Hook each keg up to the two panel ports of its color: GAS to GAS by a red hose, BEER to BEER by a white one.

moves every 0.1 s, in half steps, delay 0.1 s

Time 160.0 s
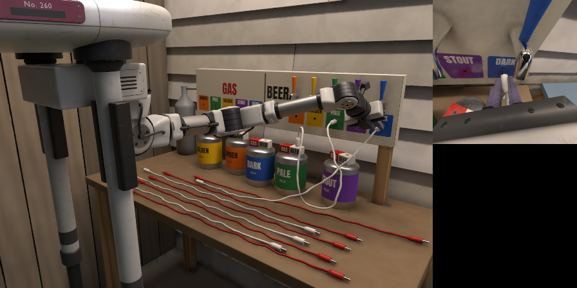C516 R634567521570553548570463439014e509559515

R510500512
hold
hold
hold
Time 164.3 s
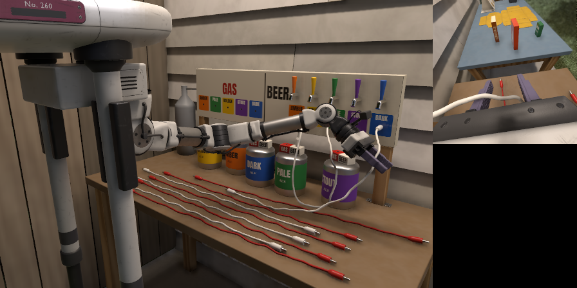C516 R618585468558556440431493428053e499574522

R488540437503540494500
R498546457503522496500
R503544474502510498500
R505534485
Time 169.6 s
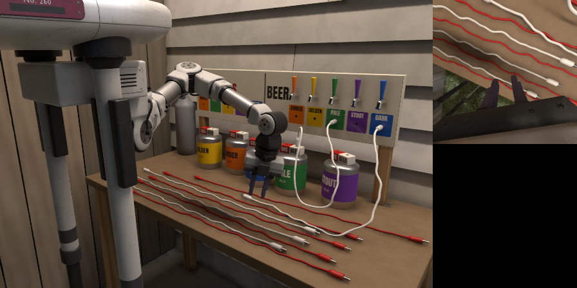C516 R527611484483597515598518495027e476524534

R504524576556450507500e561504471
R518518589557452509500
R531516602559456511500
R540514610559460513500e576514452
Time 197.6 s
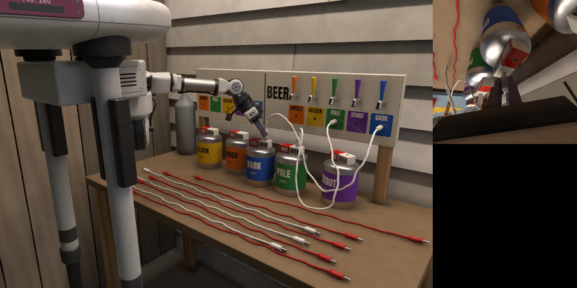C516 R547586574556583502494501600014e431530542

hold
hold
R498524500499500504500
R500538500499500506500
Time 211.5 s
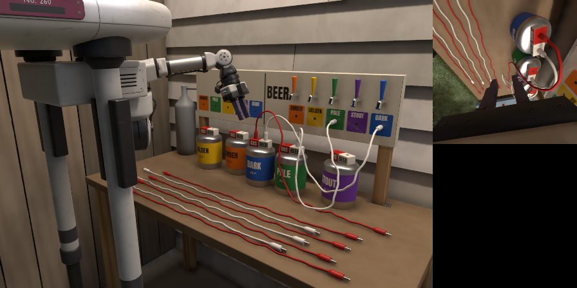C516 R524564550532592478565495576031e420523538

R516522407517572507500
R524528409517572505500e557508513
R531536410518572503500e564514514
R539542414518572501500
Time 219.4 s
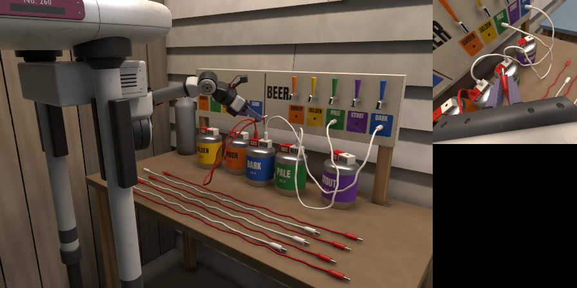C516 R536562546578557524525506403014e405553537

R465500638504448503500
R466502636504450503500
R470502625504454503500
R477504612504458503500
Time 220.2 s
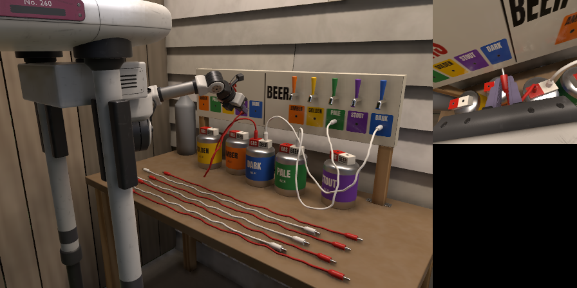C516 R527564594551557565574510433014e410549539

R530520536e534510515
R522516523e524510511
R512508510500500500500
R504504503
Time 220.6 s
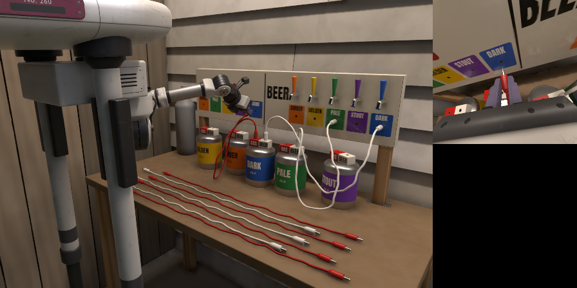C516 R532568601550557565574510434014e417550542

hold
hold
hold
hold
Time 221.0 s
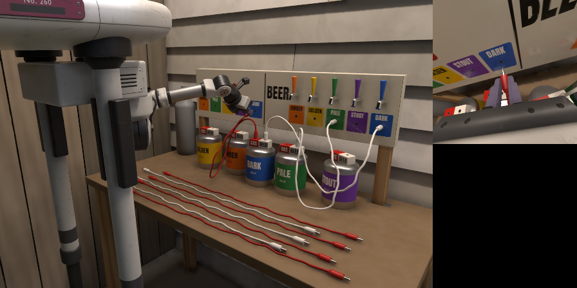C516 R532568601550557565574510434014e418551542

hold
hold
hold
hold
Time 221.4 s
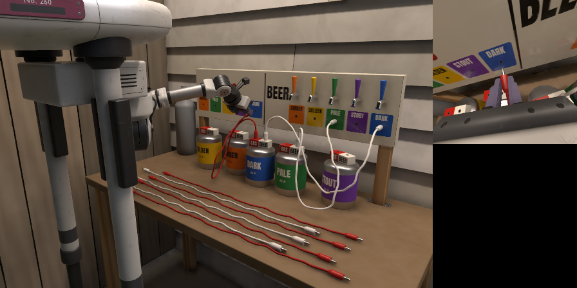C516 R533568601550557565574510434014e418551542

hold
R505500505490498510500
R508498510478498520500
R510496512473498525500
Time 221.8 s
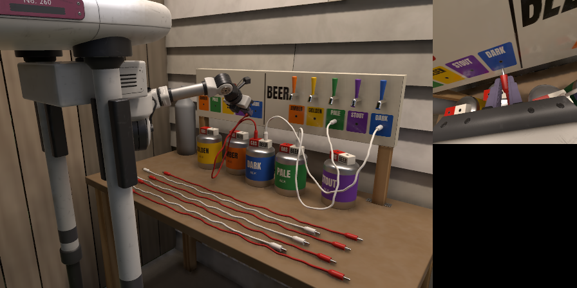C516 R533568602547562563574510434014e419549542

R506496509473496523500
R505494507478496518500
R505494505483498513500
hold
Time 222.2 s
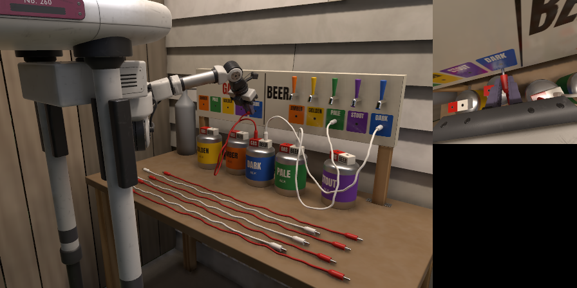C516 R535568604535579551574510434014e431541544

hold
hold
hold
R500500500500500502500
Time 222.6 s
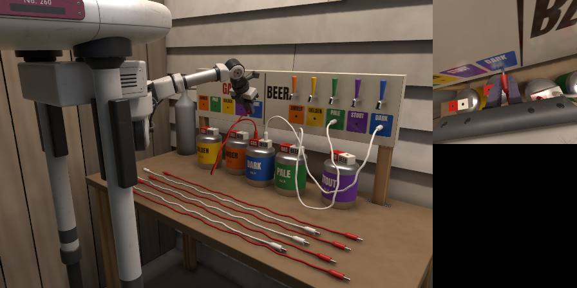C516 R535567604533581549574510433014e434539544

hold
R500500500
hold
hold
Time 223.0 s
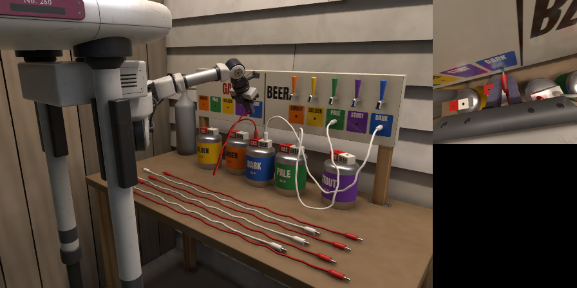C516 R535567604533581549574511433014e434539544

hold
hold
hold
hold
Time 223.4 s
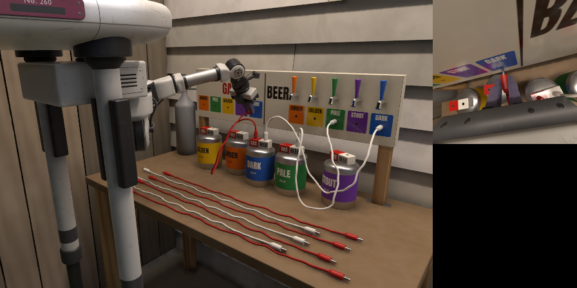C516 R535567604533581549574510433014e434539544

hold
hold
hold
R502500502498498502500
R503498507495498503500
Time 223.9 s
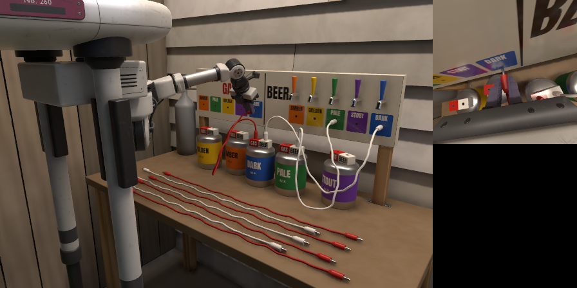C516 R535567604533581549574510433014e434539544

R506498509495498503500
R510500512
R510500512
R508500512
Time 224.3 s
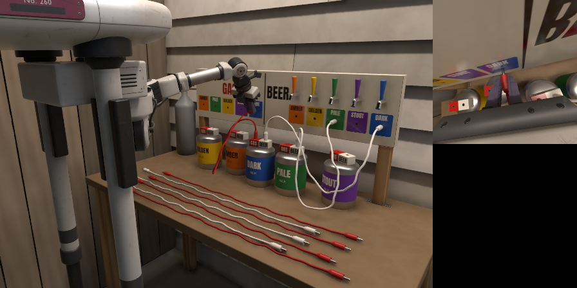C516 R536567606530583547575510434014e438538544

R508498510
R509498508
hold
hold
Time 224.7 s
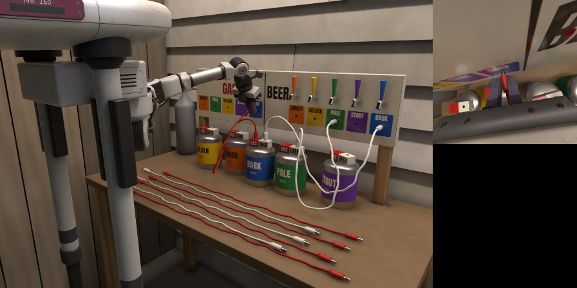C516 R537567608530583547575510434014e440538544

hold
hold
R508500510502500498500
R515500517504500499500
R520502522505502497500
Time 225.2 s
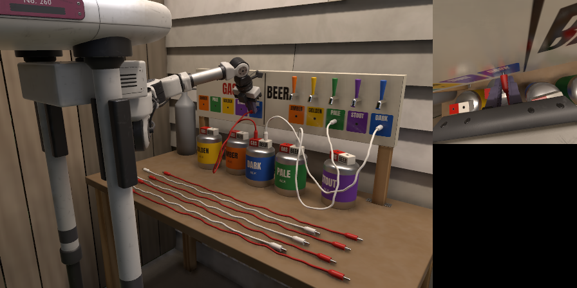C516 R538567608530583547575510434014e441538544

R523502527507502495500
hold
hold
R512500512505500495500
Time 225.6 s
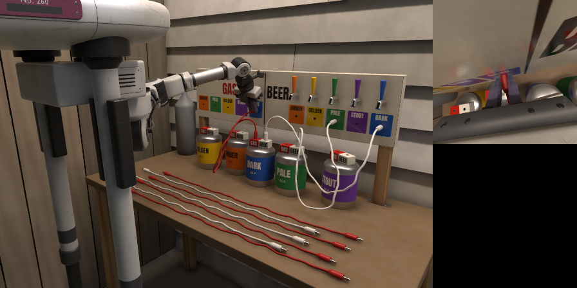C516 R539568609529583547574511434014e443539544

R505500505
R500500500503500496500
R497500495
R497500495
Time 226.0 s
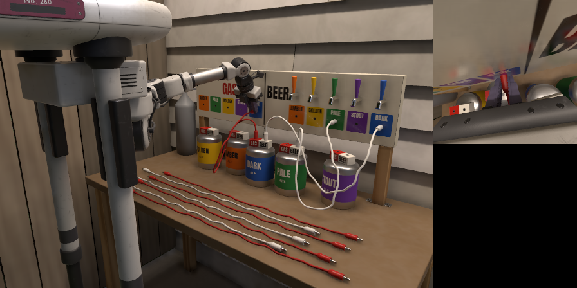C516 R539568609530583547574511434014e442538544

R497500495500500500500
hold
hold
R497498495498500502514
hold
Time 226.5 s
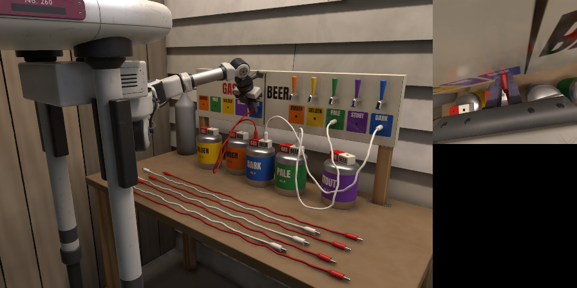C516 R539568609531582548574511434014e441539544

hold
hold
R498502500
hold
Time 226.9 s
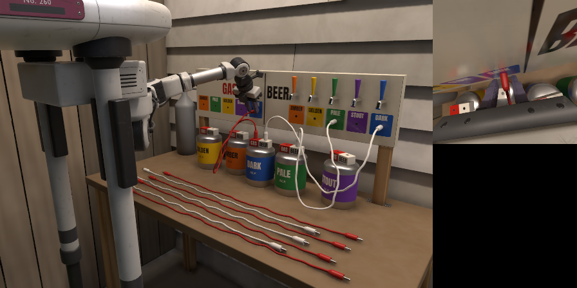C516 R538567609530583547574511434028e441538544

R495488493
R489466484
R464456473498488502500
R431462464491472502500
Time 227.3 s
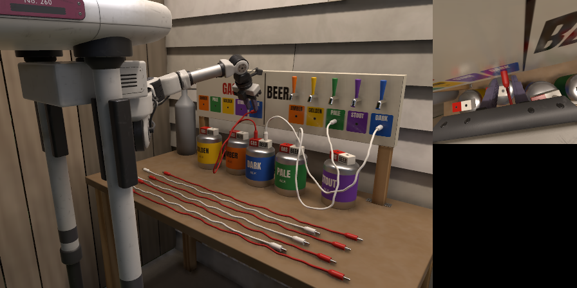C516 R536563606530583547575511435028e440537544

R400486467483454505500
R383518475479442504500
R376540480475436503500
R374548480473434503500
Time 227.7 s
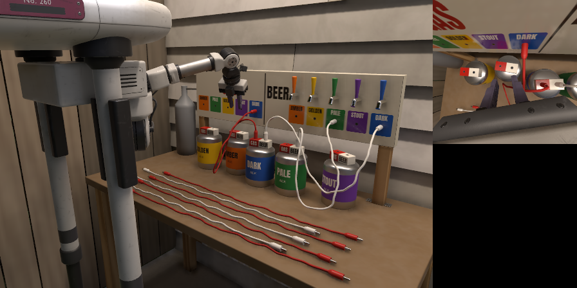C516 R515563600512589545593507463028e429532542

R376548478472432499500
R376548478472432497500
R390558481482438497500
R409574487502448500500
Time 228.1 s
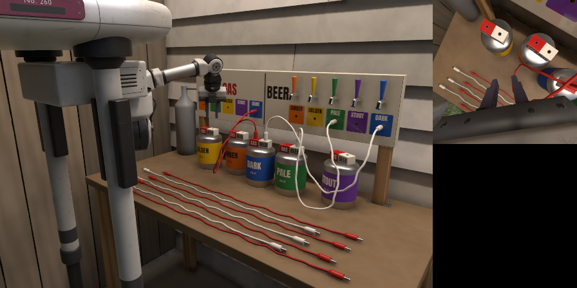C516 R490572596495596528600502509028e416535540

R425590490523454506500
R430598493538456513500e454538485
R428602492543458518500e469538490
R426602492545458523500
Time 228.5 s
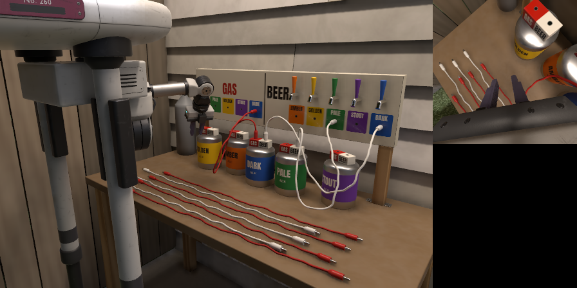C516 R474591594479588542591502542028e404541536

R427598490544458527500
R433592489539460528500e530502514
R441586491532466526500e551484522
R445576498526472523500e551494522
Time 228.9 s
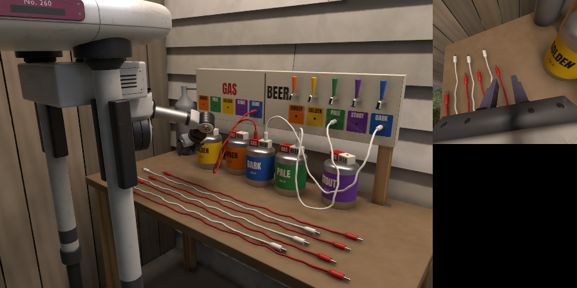C516 R459612592450567555574501567028e404547537

R457566502517480516500e545506519
R470562507509490508500e529512510
R482548509e511512504
R488536508
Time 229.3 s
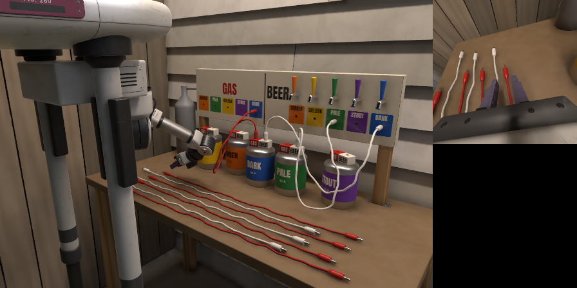C516 R451626592438556555566500575028e413546540

R493518507
hold
hold
hold
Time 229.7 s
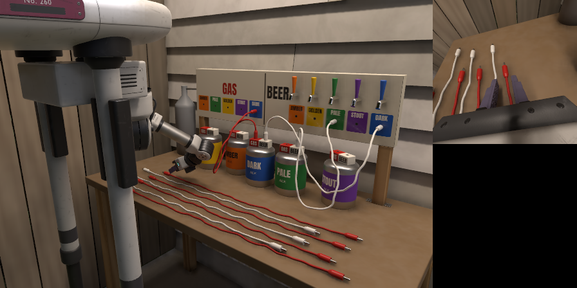C516 R449630593438556555566500575028e413549540

R500500500500498500500
hold
hold
hold
R483506515
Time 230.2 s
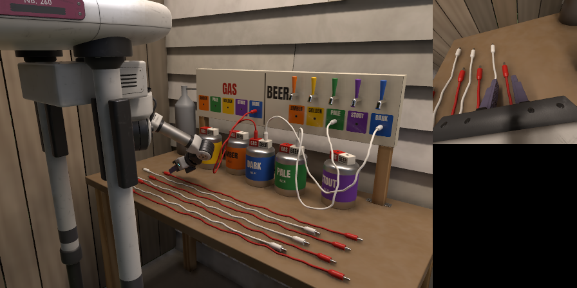C516 R449630593437556554565500576028e413549540

R468516528
R463520534
R468522530
R473524521
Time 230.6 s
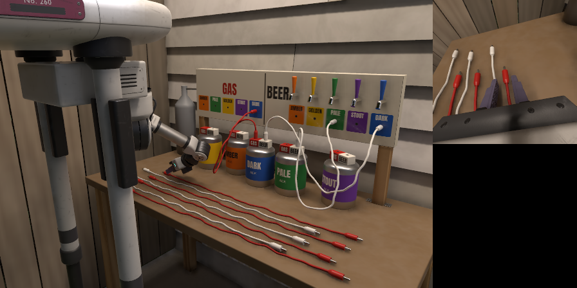C516 R444633598437556554565500576028e411550540

R481524515
R490516508
hold
hold
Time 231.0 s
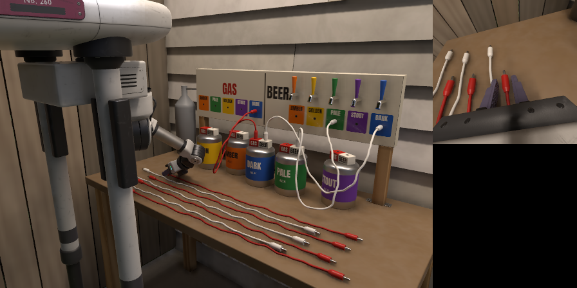C516 R440637601437556554565500576028e410552539

R500502500500500500472
hold
hold
hold
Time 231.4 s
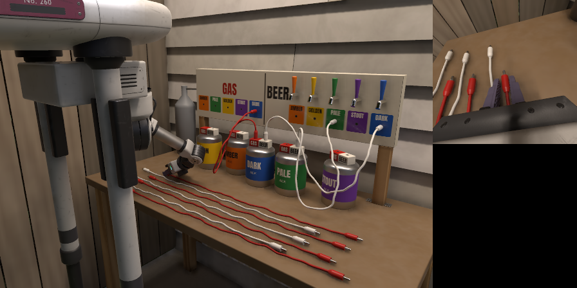C516 R440637601437556554565500576015e410552539

hold
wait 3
R507478497
R513448494496504499500
R518414503490518498500
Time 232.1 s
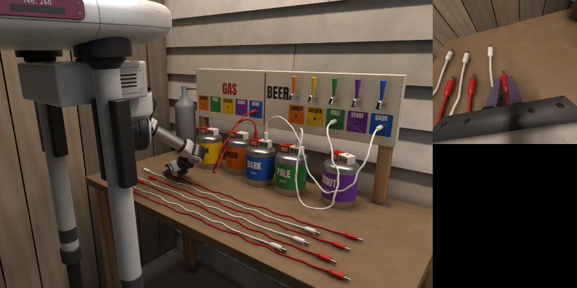C516 R441636601437556554565500576014e410552539

R519394518482532497500
R518384534474548497500
R516384544467558500500
R515386548464564505500e450426452
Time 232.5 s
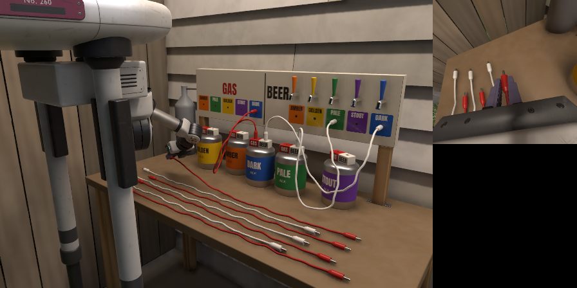C516 R445615604450563559580507559014e403534535

R516392546466566508500e447468457
R512408541470568508500e450496466
R513424539480570508500e461492470
R524430554498570508500
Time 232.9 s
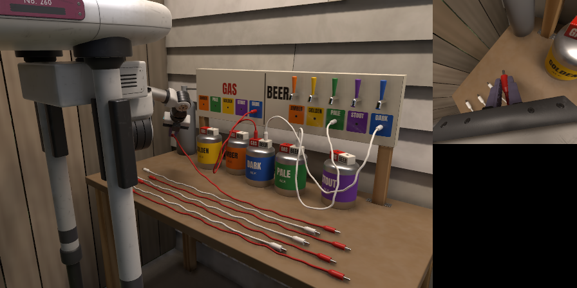C516 R448593614476576560597521513014e393525526

R539430573517568507500
R547428584529566506500
R548426589534564504500
R545430582533560500500
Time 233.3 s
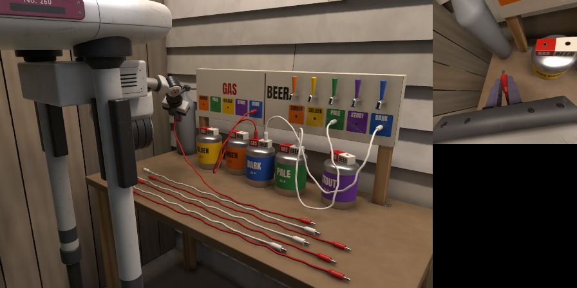C516 R455578628504571571591527468014e390525523

R547438574529552497500
R544458568523540498500
R543478561516530499500
R543502551509518498500
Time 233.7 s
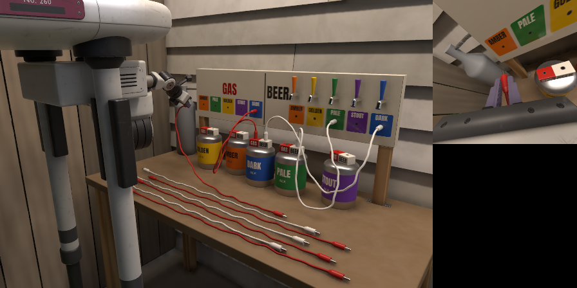C516 R464564644532555577574536443014e392530527

R538514544504508499500
R530516532
R522514523
R510508510
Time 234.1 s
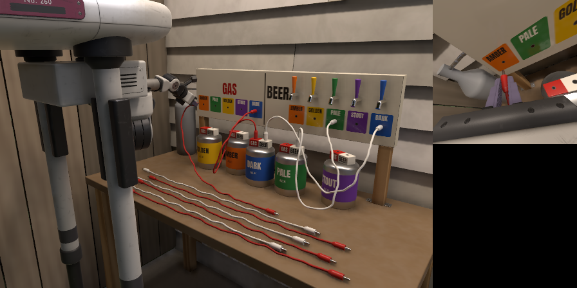C516 R472566653539552576569537439014e400537533

hold
R500500500
R500500500
hold
hold
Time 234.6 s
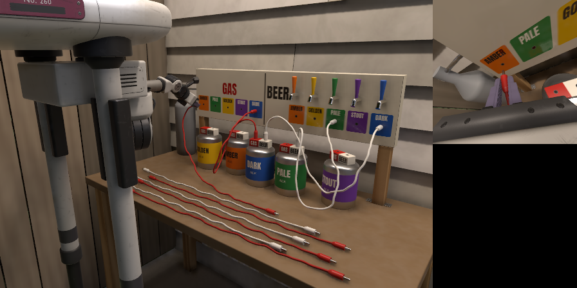C516 R474567655539552576570538439014e402537534

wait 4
R512500510
R520500522
R521504527
R514508523
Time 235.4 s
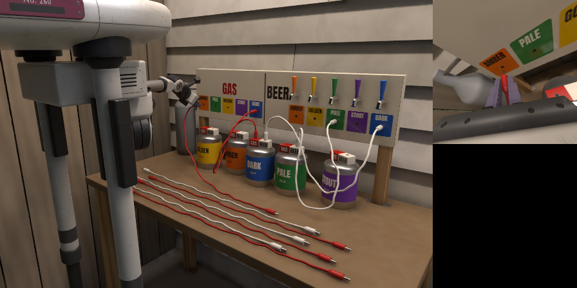C516 R476567657539552576569537439014e405538536

R511506516
R510500512
R510500510
R510498510
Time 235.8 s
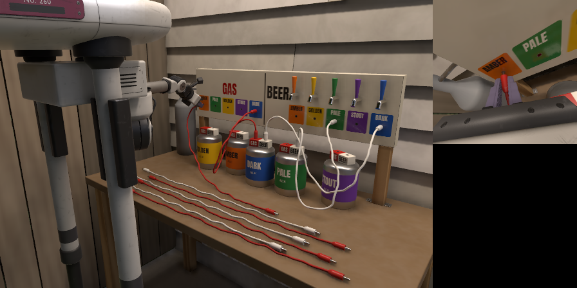C516 R478568660539552576570537439014e410540538

hold
hold
hold
R510500510
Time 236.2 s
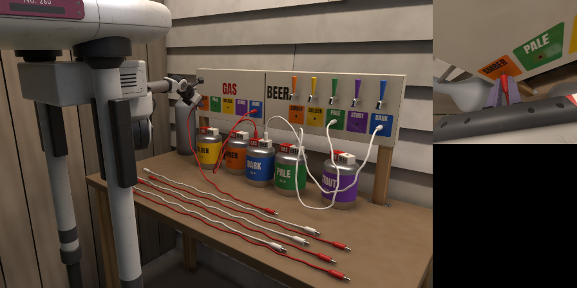C516 R478568661539552576570537439014e411540539

R517500518502502498500
R522502525505502497500
R525502529
R525502527
